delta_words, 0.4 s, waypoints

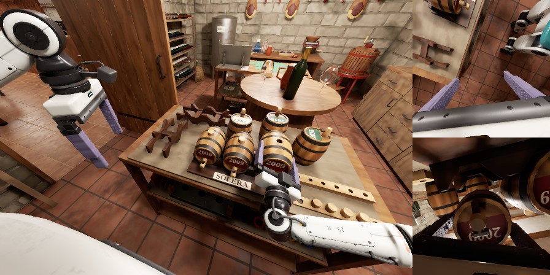R 269 398 354, 34 0 94, -88 -36 32, 123. L -281 284 284, 0 100 0, 18 0 -98, 128. Base. Head 20 42. Camera 555, 0 67 74, 100 0 0

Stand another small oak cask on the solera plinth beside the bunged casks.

R left 1 down 27 near 1 tipaway 0 close 10 L right 0 B500500500
